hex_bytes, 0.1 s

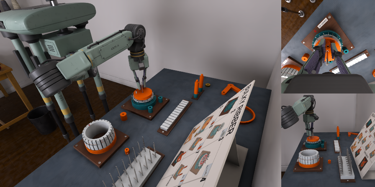R -43 411 698, 0 100 0, 98 0 20, 14. Base. Camera 516, -6 55 83, 99 11 0

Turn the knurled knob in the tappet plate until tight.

8067FD8007FE7FEAD3EF1800800800
